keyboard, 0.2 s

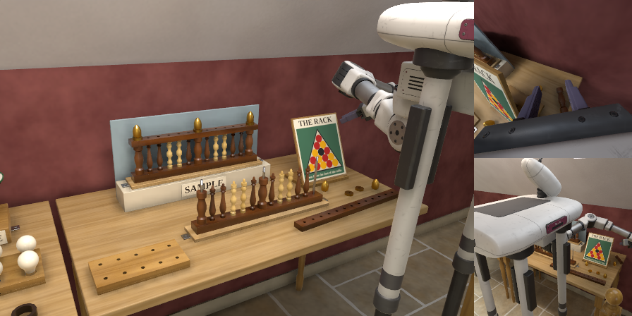R 461 433 1590, -77 55 33, 39 0 92, 46. Base. Camera 635, 1 36 93, 100 -3 0

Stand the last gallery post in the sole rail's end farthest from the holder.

> d1 f47 w1
